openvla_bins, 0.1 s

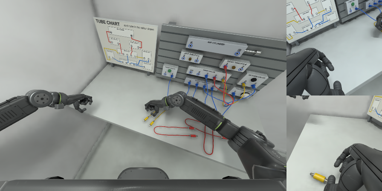R 35 105 647, -38 81 44, -69 -57 45, 11, tips 14 23 90, 14 56 91, 6 37 61, -8 34 55, -18 33 50. L -291 64 576, 34 69 63, -40 72 -57, 14, tips 14 -21 90, 14 -59 91, 5 -37 62, -8 -34 56, -18 -33 51. Base. Head 0 52. Camera 613, 0 -62 -78

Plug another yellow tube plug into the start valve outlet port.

126 134 132 128 128 128 30 128 130 128 128 127 128 128 128 126 128 127 127 128 129 127 128 128 128 128 128 128 45 128 128 128 128 128 128 128 128 128 128 128 128 128 128 128 128 128 128 128 128
